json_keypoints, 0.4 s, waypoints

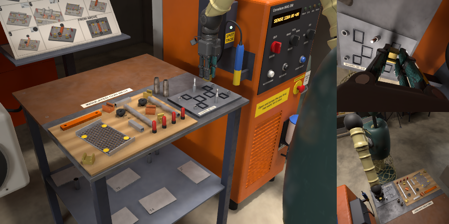R 638 -453 89, 0 1 -100, -29 -96 -1, 23. Camera 124 692 646, 45 -73 -52, -85 -52 -1
{"arm": {"points": [638.2, -453.9, 209.0, 644.6, -431.7, 89.2, 632.0, -473.3, 88.7]}}

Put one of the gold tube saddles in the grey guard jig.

{"arm": {"points": [635.7, -461.0, 181.7, 639.5, -451.2, 61.7, 633.1, -470.7, 61.7]}}
